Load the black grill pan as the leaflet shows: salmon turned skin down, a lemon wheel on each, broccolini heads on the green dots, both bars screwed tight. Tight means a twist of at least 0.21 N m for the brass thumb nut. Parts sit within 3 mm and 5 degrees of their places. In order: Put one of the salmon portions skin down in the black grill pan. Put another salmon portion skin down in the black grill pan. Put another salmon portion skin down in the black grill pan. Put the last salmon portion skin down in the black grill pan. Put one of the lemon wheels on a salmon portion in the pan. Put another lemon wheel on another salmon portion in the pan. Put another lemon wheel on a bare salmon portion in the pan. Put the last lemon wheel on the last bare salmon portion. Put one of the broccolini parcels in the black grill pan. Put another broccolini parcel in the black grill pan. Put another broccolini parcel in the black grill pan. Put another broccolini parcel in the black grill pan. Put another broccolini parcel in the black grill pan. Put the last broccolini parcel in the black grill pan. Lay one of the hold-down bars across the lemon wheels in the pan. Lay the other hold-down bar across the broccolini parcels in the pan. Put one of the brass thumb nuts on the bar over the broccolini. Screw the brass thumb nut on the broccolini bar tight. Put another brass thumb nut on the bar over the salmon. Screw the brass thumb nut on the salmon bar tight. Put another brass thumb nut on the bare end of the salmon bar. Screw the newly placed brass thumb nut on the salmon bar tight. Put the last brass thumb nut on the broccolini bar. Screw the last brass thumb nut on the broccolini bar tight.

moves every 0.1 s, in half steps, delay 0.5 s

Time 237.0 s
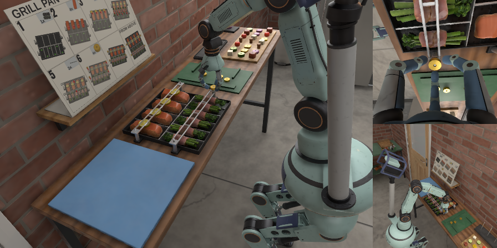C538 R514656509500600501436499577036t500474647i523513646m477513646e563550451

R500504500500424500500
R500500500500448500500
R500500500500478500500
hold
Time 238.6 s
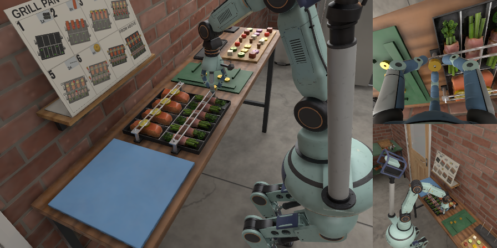C538 R514657509500600500405500468036t500474647i523513646m477513646e563550452

Rt500501500i496498500m504498500
Ri496498500m504498500
Rt500502499i499499499m501499499
Rt500515494i485491492m514491492
Rt500526486i472484480m528484480
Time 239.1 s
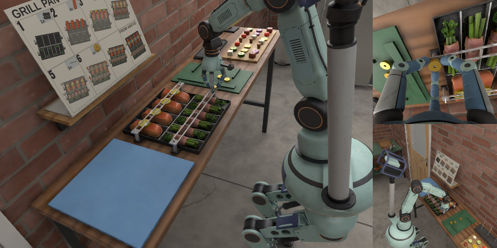C538 R514657509500600500405500468026t500480647i518511646m481511646e563550452

Rt500532480i465480471m535480471
R498500501500512500500
R498498501500532500500t500529481
R498498501500558500500i466483472m534479472
R498498501501582502500i465484472m532477472
R498498501501594502500
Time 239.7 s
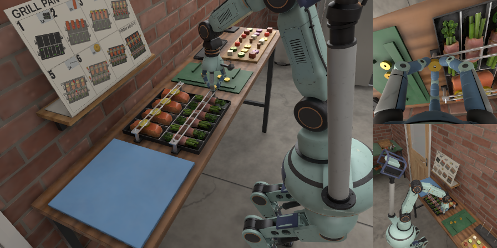C538 R514657509500600500405500468021t500482646i515509646m484509646e563550452

R498498501500598500500t500528482i463487472m530475473
R498498501500600500500
R498498501500598500500
R498498501500600500500i463488472m530475472
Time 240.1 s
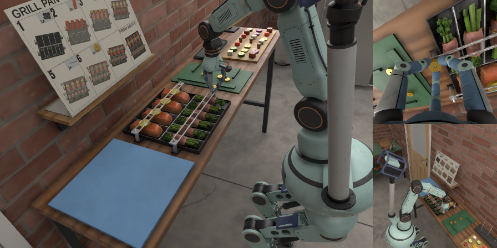C538 R514657509500600500400500499019t500483645i517505645m487512645e563550452

R498498501500602500500
R501498502500600500500
R501498502500600500500
R501498502500598500500
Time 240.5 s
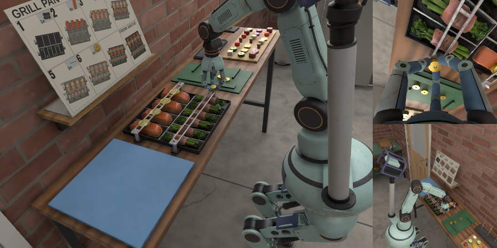C538 R514657509500600500425500566019t500483645i517506645m486511645e563550452

R501496502500598500500i463488472m531474472
R501496502500598500500
R503498501502598499500
R503498501502590499500
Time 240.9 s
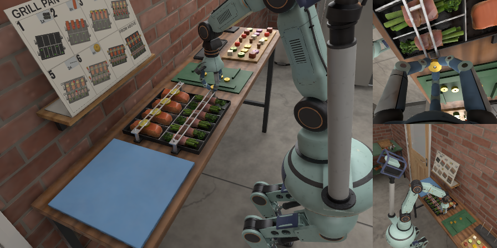C538 R514657509500600500490500600019t500483645i516506645m485511645e563550452

R502496499500572500500i462489472
R502496499500548500500
R502498499500522500500t500528483i461490472m530472471
hold
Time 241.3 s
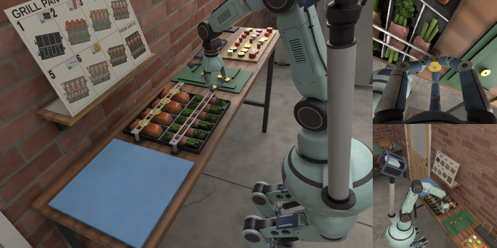C538 R514657509500600500560500580019t500483645i516506645m485511645e562550452

hold
R502498499500542500500
R502498499500578500500i461492472m529471471
R503498498500560500500
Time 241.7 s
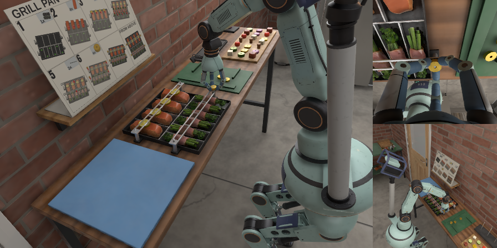C538 R514657509501600500589499546019t500483645i516506645m486512645e562550452

hold
Rt501527483i460495473m527468471
hold
Rt501521488i467494479m525474478
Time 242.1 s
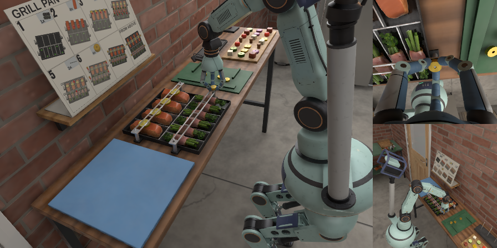C538 R514657509500600500597500526019t500484645i516505645m486512645e562551452

Rt500508497i489497495m509491495
Rt500499500i501500500m499501500
R502498499t500497500i502502500m497501500
Rt500496499i503503500m495502500
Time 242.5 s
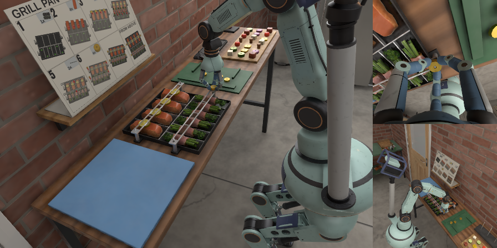C538 R514657509500600500600500509019t500484645i517504645m487513645e563550452

Rt500492500i505508501m491502501
Rt500492501i506509501m492500501
Rt500495501i503507501
Ri501503500m497499500
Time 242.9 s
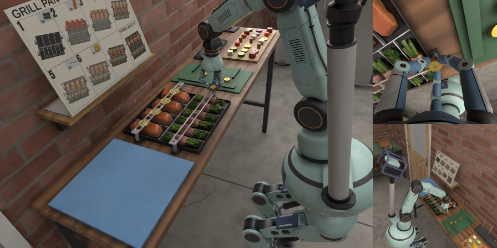C538 R514657509500600500600500509023t500481646i519504646m486515646e563550452

Rm499499500
hold
hold
R500488500
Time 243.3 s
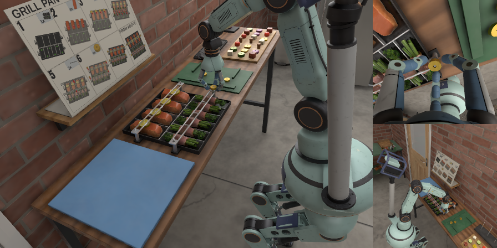C538 R514657509500600500600500508039t500473646i525513647m477515646e563550452

R499476503500496500500
R501468512500478500500
R500468524499458498500
R497478543499434498500
R494490555500412500500
R492500563500402500500
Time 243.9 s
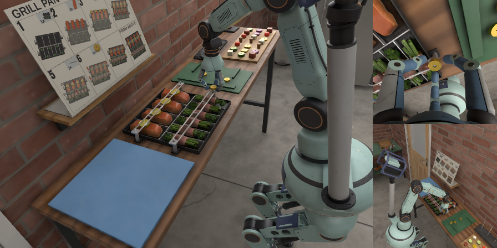C538 R514656509500600500600500509040t500472647i524513646m476514646e563550451

R490506564500398500500
R489508565500398500500
R489508565500396500500
R489508565501398502500
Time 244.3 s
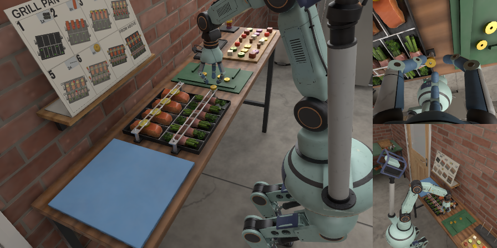C538 R514650516501600500589499546040t500472647i524513646m476514646e562552455

R489508565501396502500
R489510565500398500500
R489510565500400500500
R486510565501398502500
